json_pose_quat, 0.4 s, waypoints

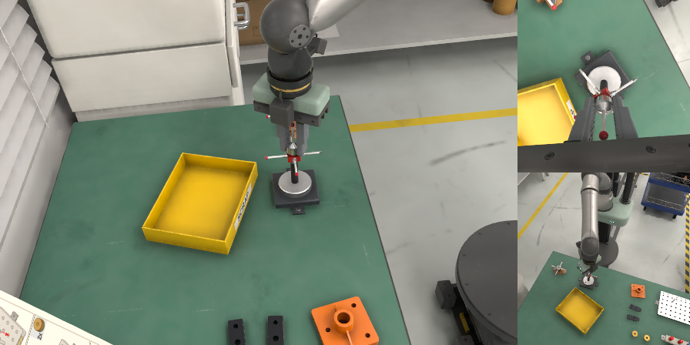R 667 120 114, 0 0 -100, -86 51 0, 20. Camera 715 765 696, 2 -71 -70, -99 6 -8
{"arm": {"position": [0.667, 0.120, 0.114], "rotation": [0.000, -0.497, 0.868, -0.002], "gripper": 0.020}}

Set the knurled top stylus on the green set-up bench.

{"arm": {"position": [0.667, 0.120, 0.113], "rotation": [0.001, -0.813, 0.583, -0.001], "gripper": 0.000}}
